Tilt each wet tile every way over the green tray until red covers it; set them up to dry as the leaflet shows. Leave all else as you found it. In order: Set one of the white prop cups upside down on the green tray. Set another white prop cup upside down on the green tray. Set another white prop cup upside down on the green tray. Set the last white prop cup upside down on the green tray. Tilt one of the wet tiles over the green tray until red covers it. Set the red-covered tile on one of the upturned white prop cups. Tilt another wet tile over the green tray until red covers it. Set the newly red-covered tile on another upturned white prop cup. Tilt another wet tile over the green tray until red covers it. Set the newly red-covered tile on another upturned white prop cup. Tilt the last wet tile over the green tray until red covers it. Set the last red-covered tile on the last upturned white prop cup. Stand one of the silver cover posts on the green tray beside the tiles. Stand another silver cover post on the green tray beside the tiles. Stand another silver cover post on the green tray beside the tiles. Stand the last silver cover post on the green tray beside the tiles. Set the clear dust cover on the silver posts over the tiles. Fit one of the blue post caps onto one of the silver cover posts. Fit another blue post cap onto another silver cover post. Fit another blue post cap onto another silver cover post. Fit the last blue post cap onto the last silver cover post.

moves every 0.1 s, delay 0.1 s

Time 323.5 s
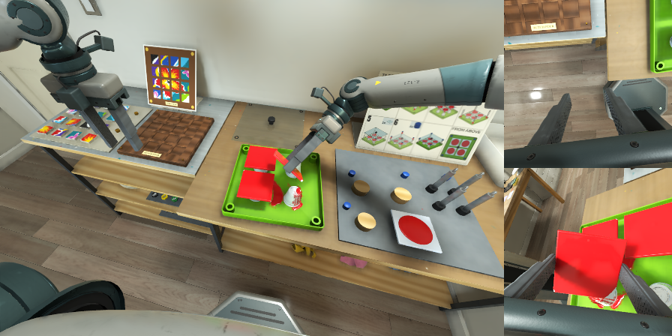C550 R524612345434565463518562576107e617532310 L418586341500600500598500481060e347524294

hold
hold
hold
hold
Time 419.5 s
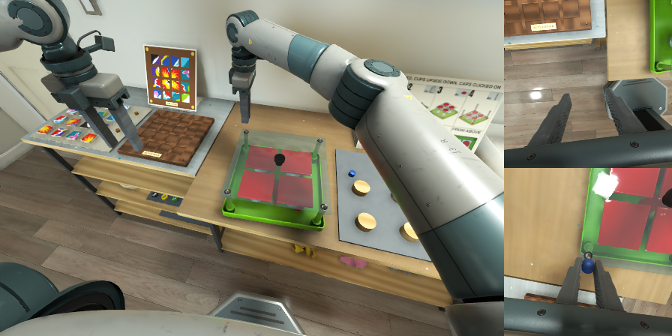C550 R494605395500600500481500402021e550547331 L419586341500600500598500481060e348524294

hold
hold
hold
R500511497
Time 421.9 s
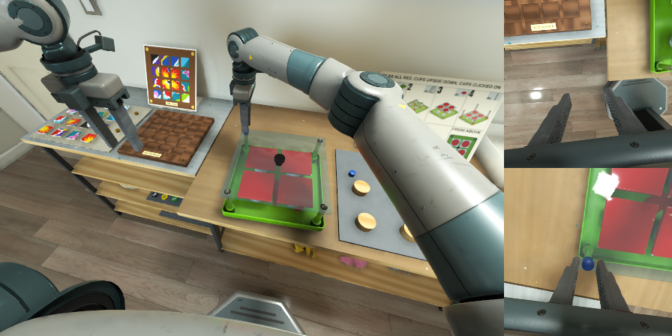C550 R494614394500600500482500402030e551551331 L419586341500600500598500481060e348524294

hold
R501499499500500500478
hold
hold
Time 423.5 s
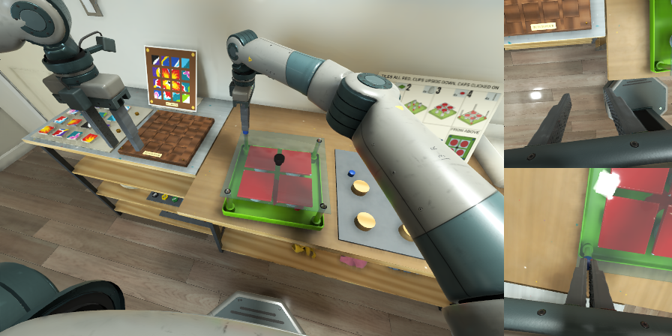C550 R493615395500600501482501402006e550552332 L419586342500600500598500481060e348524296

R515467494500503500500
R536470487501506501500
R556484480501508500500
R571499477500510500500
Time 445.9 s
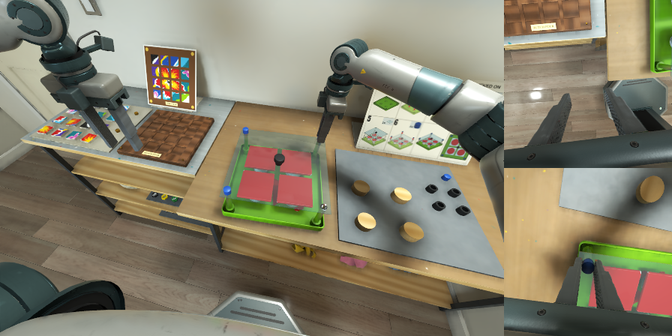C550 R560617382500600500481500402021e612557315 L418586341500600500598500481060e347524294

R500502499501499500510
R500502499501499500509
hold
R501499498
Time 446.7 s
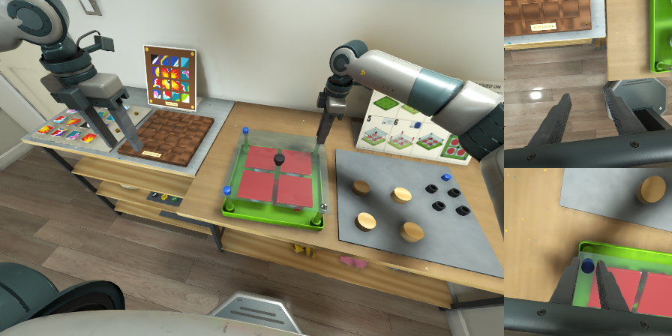C550 R560617382500600500482500402030e613557315 L418586341500600500598500481060e347524294

hold
hold
hold
R500499499500500500478
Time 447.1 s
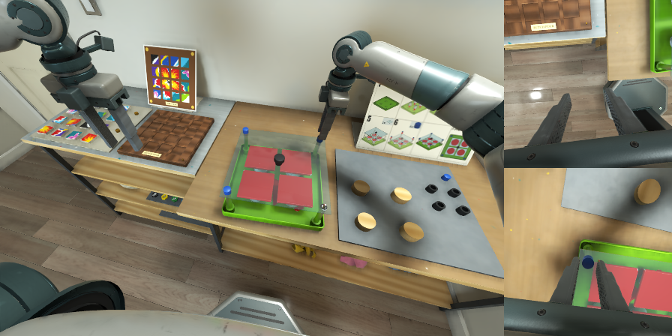C550 R560613382500600501482501402030e613554315 L418586341500600500598500481060e347524294

hold
hold
hold
R501500499
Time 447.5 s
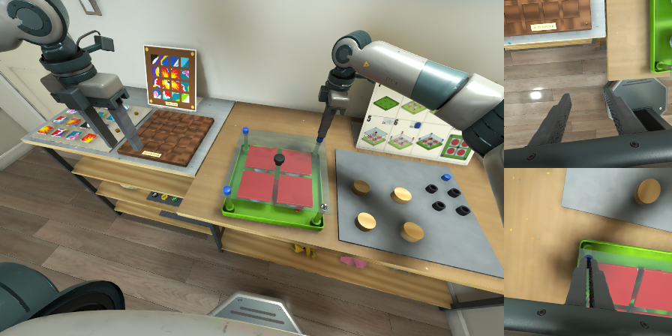C550 R560613382500600500482500402006e612554315 L418586341500600500598500481060e347524294

R501504499
R501509498
R501515498
R501517499
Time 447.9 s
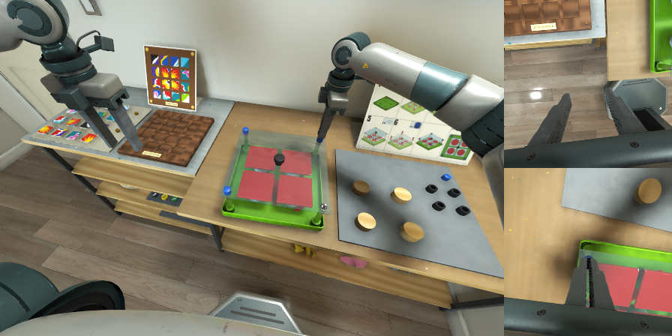C550 R560614382500600500482500402006e613555315 L418586341500600500598500481060e347524294

R501517499
hold
hold
hold
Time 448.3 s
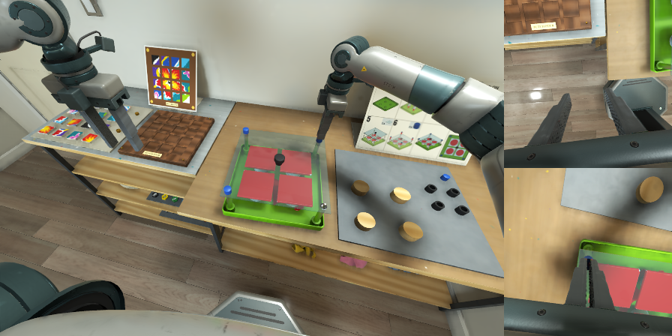C550 R560615383500600501482501402006e613556316 L418586342500600500598500481060e348525296

hold
hold
R502504498
R503492498
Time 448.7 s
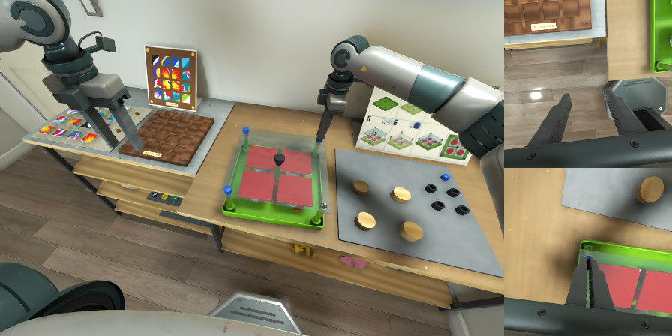C550 R560615383500600501482501402006e613556316 L418586342500600500598500481060e348524296

R510479497
R521468495
R542475489
R562494485
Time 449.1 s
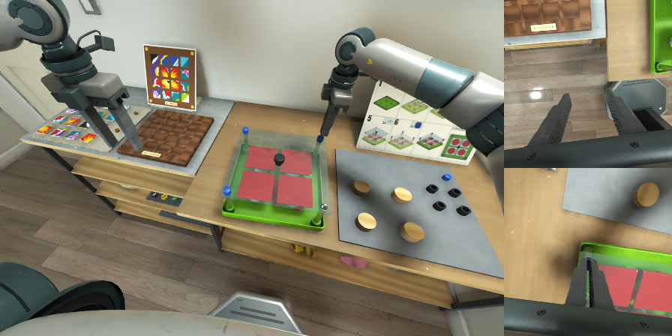C550 R562610381500600500482500402006e614553314 L418586341500600500598500481060e347524294

R576510483
R581516484499501501534
R581517483
R580517483500500500500
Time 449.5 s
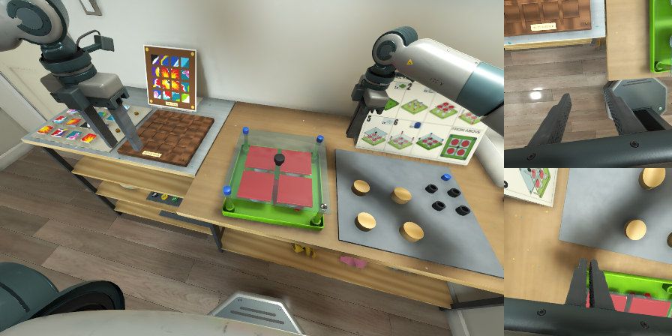C550 R585610376500600500482500402007e628554303 L418586341500600500598500481060e347524294

R580517483
R581516483
R581517483
R581517483
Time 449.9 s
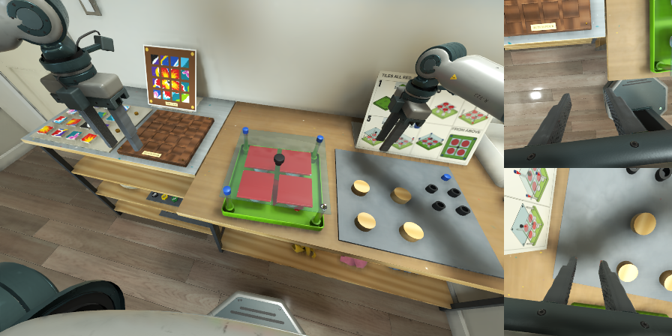C550 R613616371500600500482500402040e641557290 L418586341500600500598500481060e347524294

R581517483e518503474
R580517483e515501477
R580516483
R580516483
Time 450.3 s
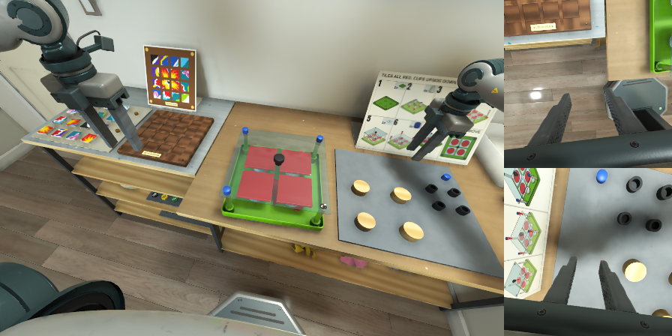C550 R641622365499600500482500402040e648558280 L418586341500600500598500481060e347524294

R578516483
R572518484
R556520488
R537520492
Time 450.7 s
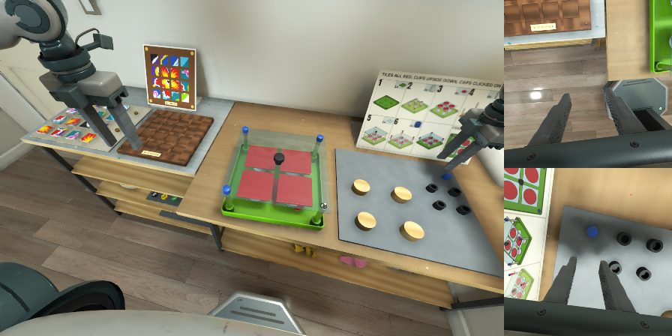C550 R668628359499600500482500402040e650559276 L418585341500600500598500481060e347524295

R519514496
R507507498
hold
hold
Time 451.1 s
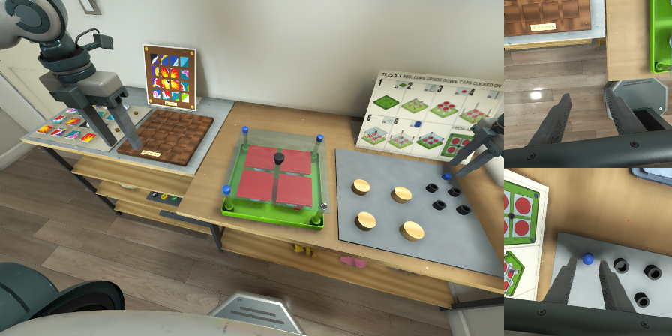C550 R678633357500600500482500402040e649561276 L418585341500600500598500481060e347524294

hold
hold
hold
R498498500
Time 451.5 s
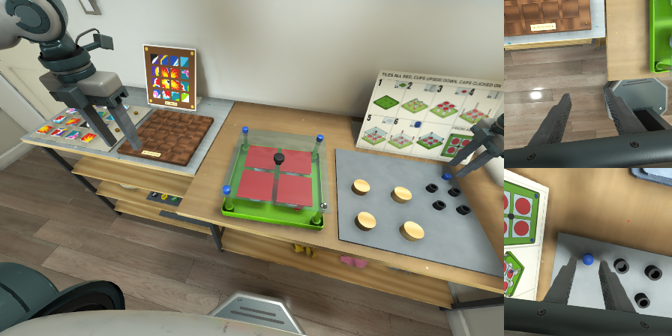C550 R678634357500600500482500402040e649561276 L418585341500600500598500481060e347524295

hold
hold
hold
R499499499
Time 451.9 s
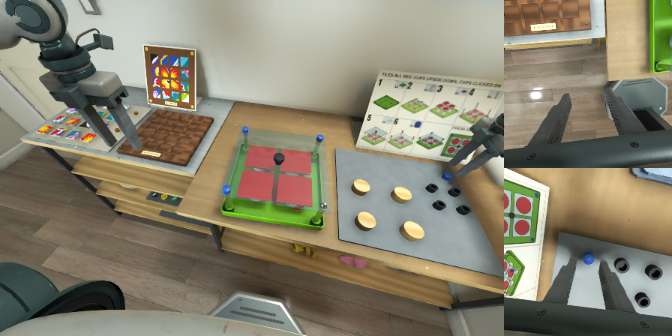C550 R677633357500600500482500402040e649561277 L418585341500600500598500481060e347524294

hold
hold
R500507498
R500515498500501500500
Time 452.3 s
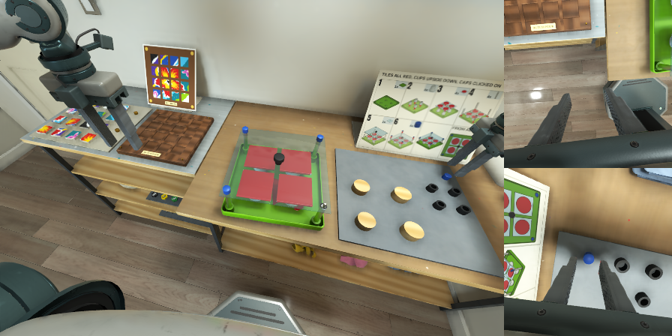C550 R677633357500600500482500402040e649561276 L418585341500600500598500481060e347524294

R500521498
R499523498
R499519499
R499515499
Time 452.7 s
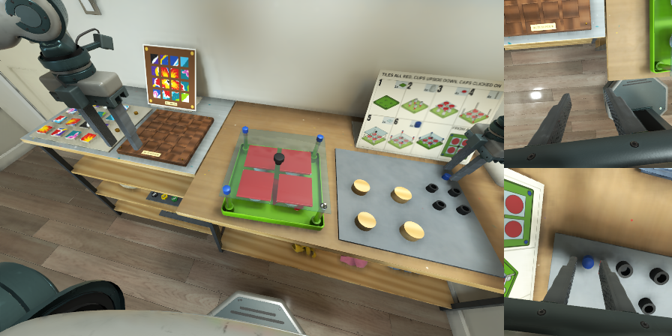C550 R677640357500600500481500402040e649564277 L418585341500600500598500481060e347524294

hold
hold
R500500499
hold
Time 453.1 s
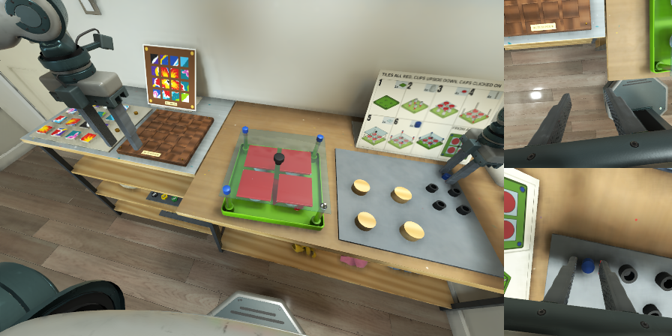C550 R677644357500600500481500402040e648566277 L418585341500600500598500481060e347524294

hold
hold
R499499499500500500469
hold
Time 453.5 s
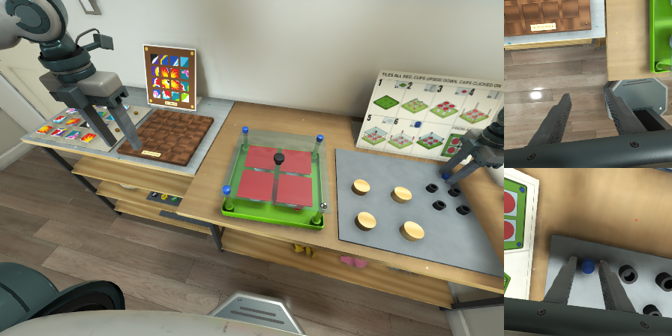C550 R677644357500600500481500402040e648566277 L418585341500600500598500481060e347524294

hold
hold
R500492499
R499481499
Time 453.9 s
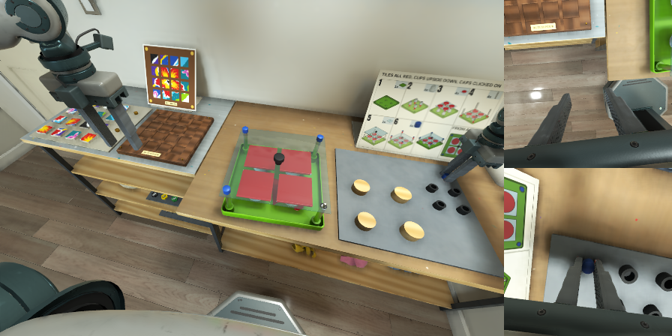C550 R677644357500600500481500402021e648566277 L418585341500600500598500481060e347524294

R489470495
R471463489
R451465482
R437470477
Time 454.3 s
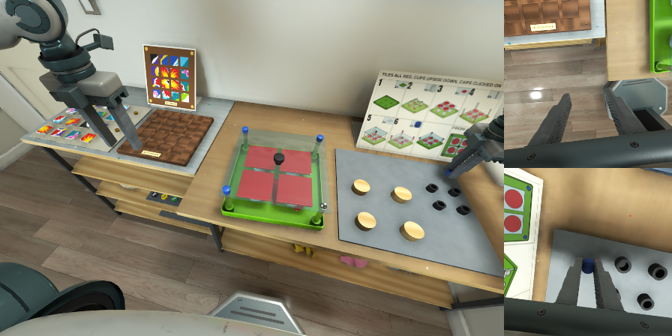C550 R674636356500600500481500402021e651562273 L418585341500600500598500481060e347524294

R428476474
R424479473
R423480473
R423480473e503493493
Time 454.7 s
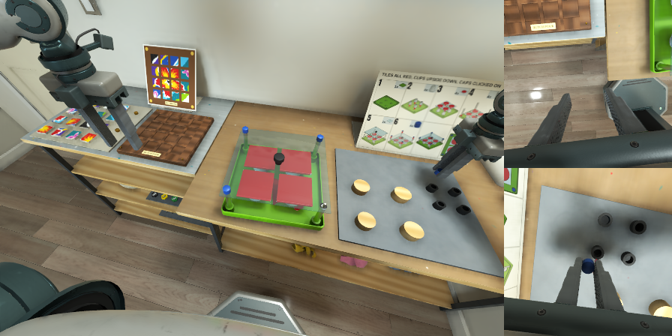C550 R651627349501600501481501402021e656559263 L418585341500600500598500481060e347524295

R423480473e500491501
R423480473e498492506
R423481473
R423480473
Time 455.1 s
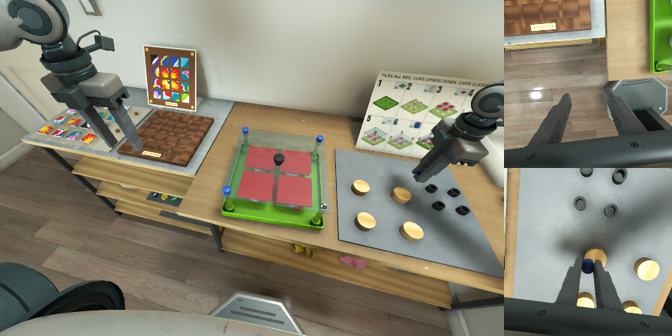C550 R625621340501600501481501402021e657557261 L418586341500600500598500481060e347524295

R423480473499499501500
R423480473
R423480473
R423480473
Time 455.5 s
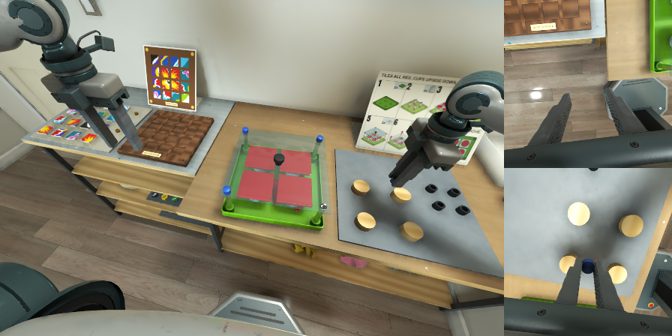C550 R599614332501600501481501402021e654556268 L418586341500600500598500481060e347524295

R424480473e473489547
R423480473e467486551
R425481474e462485553
R427482474
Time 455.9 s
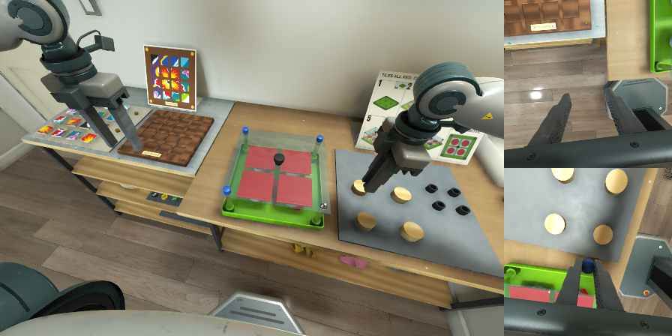C550 R572608323501600501481501402021e646552283 L418586341500600500598500481060e347524295

R437488478
R452498482
R470505489
hold
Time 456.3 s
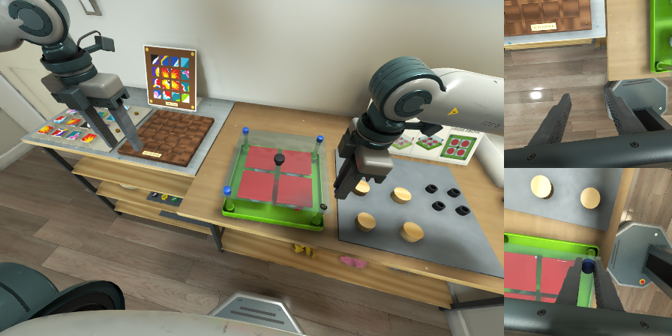C550 R551604316501600500481501402021e633549300 L418586341500600500598500481060e347524295

hold
hold
hold
hold
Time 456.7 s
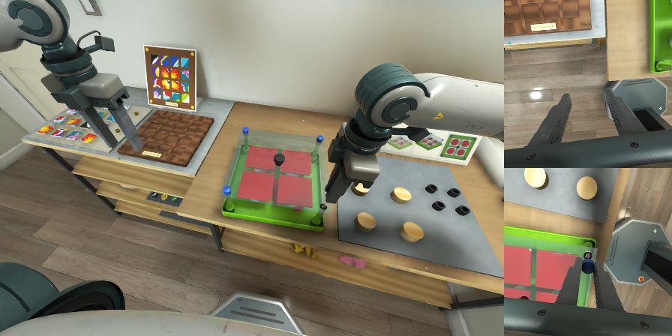C550 R547605315500600500482500402021e630549302 L418586341500600500598500481060e347524295

hold
hold
R502500498
hold
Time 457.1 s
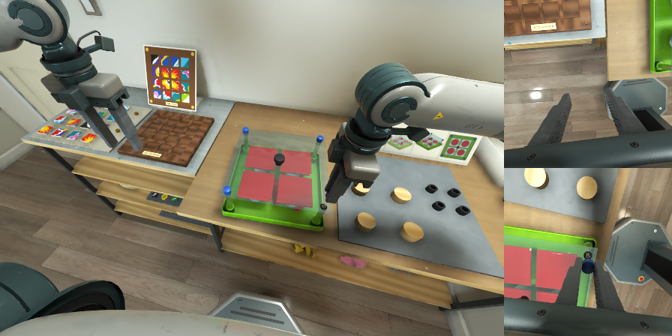C550 R547605315500600500481500402021e630550302 L418586341500600500598500481060e347524295

hold
hold
hold
R500511499
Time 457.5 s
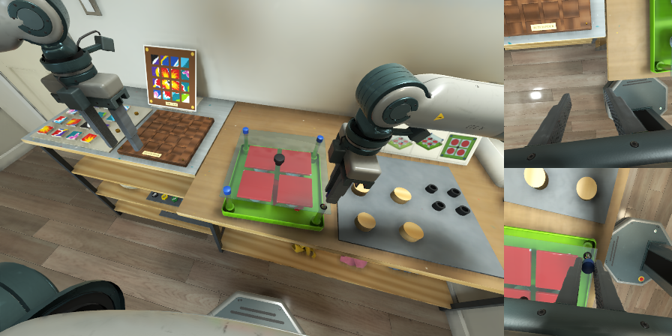C550 R547605315500600500481500402021e630550302 L418586341500600500598500481060e347524295

R500523500
R501528500
R501524500
R501518499
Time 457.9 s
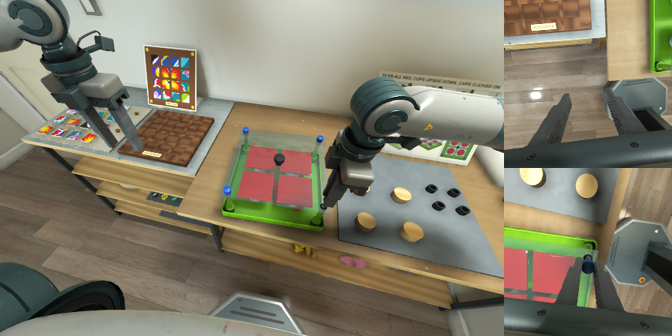C550 R547611315500600500481500402021e630554302 L418586341500600500598500481060e347524295

R500514498
R500509498
hold
hold
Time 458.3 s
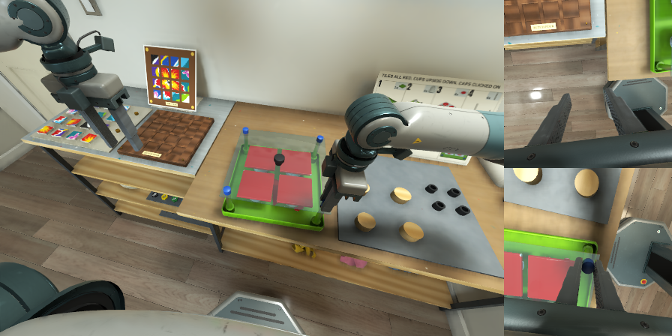C550 R547617315500600500481500402021e630558302 L418586341500600500598500481060e347524295

hold
R501501499
R501502499500500500510
hold
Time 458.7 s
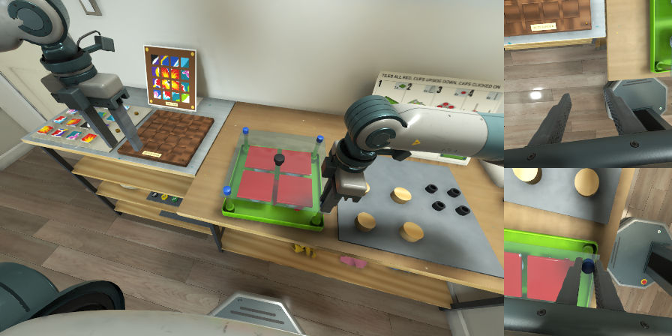C550 R547618315500600500481500402021e630558302 L418586341500600500598500481060e347524295

hold
hold
R500499499
R501494499
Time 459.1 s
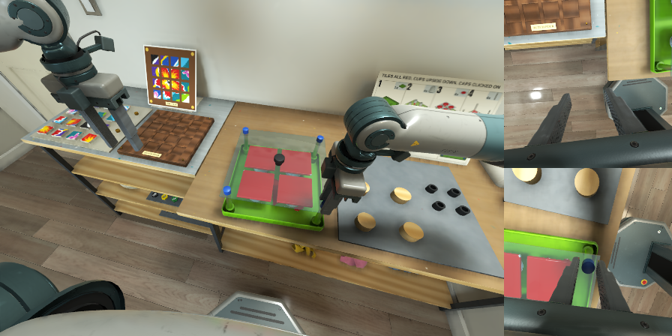C550 R547618315500600500481500402031e630559302 L418586341500600500598500481060e347524295

R501489499e501490500
R501485499
R501485499
R501489498
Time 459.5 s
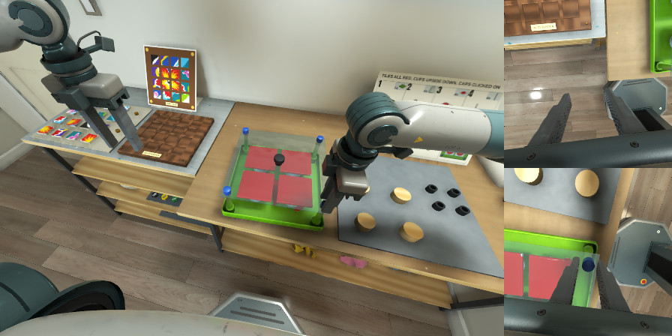C550 R547616315500600500481500402031e630556302 L418586341500600500598500481060e347524295

hold
hold
hold
R500499499500500500477
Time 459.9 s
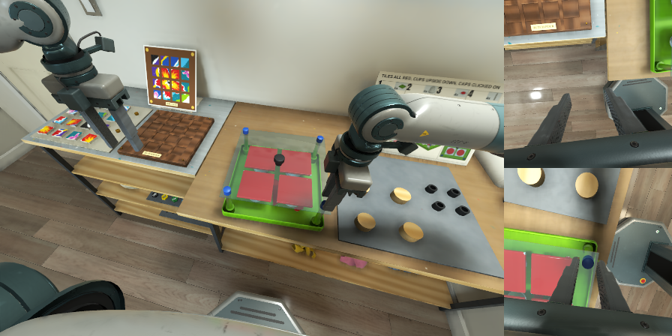C550 R547613315500600500481500402031e630555302 L418587341500600500598500481060e347525295

hold
hold
R501500499
R501501499
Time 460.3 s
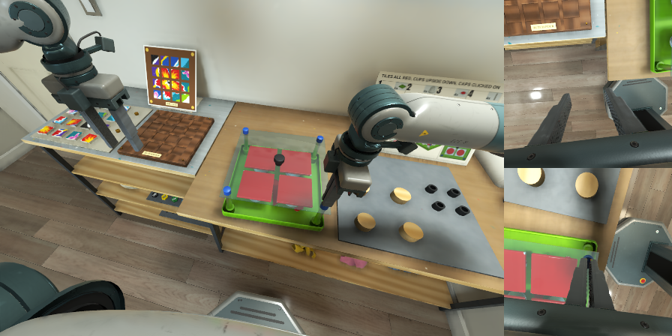C550 R547613315500600500481500402005e630555302 L418587341500600500598500481060e347525295

R501505499
R501509499
R501514499
R501517499
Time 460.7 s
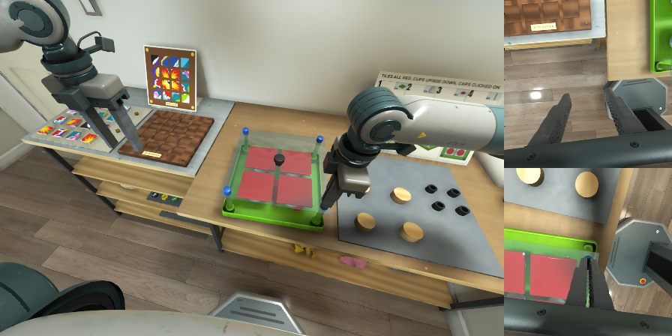C550 R547615315500600500481500402005e630556302 L418586341500600500598500481060e347525295

R501517498
hold
hold
hold
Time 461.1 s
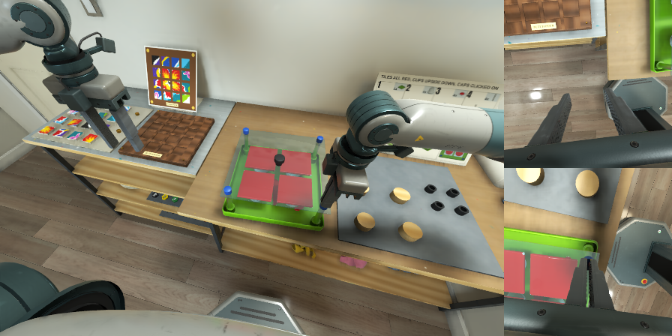C550 R547615316500600501481501402005e631557303 L418587342500600500598500481060e348525296

hold
hold
R502505498
R503492498
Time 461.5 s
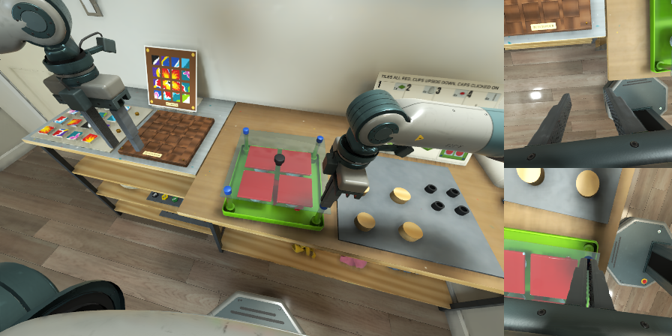C550 R547615316500600501481501402005e631557303 L418587342500600500598500481060e348525296

R507475499
R515458500
R534451502
R554454505e537475458
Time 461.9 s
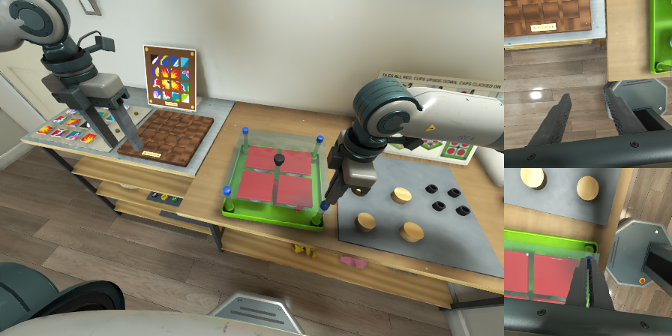C550 R549609315500600500482500402005e631552300 L418586341500600500598500481060e347524294

R568459508e545482446
R574462508500500500540e542486443
R574464508500500500540e536485444
R569467508500500499540e529482449
